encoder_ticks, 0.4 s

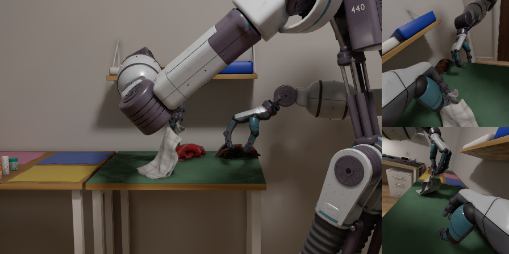R joints 7 46 -21 124 44 -45 19, 489 -149 844, 2 37 -93, 91 37 17, 37, tips 21 30 153, 30 86 154, 6 87 155. L joints 54 30 -43 97 78 -81 -40, 627 38 940, -8 -3 -100, -7 100 -2, 0, tips 21 -45 153, 30 -65 155, 6 -60 154. Torso joints 540. Base. Camera -784 1398 1202, 69 -71 -14, -72 -70 -1
2133,2572,1804,3462,2547,1531,2270,37,21,30,153,30,86,154,6,87,155,2663,2392,1559,3154,2936,1123,1597,0,21,-45,153,30,-65,155,6,-60,154,540,0,0,2048

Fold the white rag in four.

2133,2572,1804,3462,2547,1530,2270,36,21,30,153,30,87,154,6,87,155,2634,2395,1571,3186,2875,1165,1745,0,23,-62,147,29,-54,150,7,-55,152,540,0,0,2048
